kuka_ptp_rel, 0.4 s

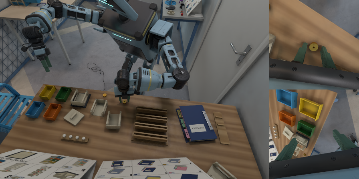R joints 151 44 -116 82 -60 65 64, 633 -244 962, 23 34 -91, -50 -76 -41, 100. L joints 111 50 -78 109 -96 96 99, 501 243 825, 0 0 -100, -66 75 0, 38. Torso joints 315. Base. Camera 913 569 1583, -54 -33 -78, -54 84 2

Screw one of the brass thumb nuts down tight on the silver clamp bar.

L: PTP_REL {A1 -0.87, A2 -0.01, A3 -0.38, A4 -0.15, A5 -0.86, A6 -0.84, A7 -0.16}
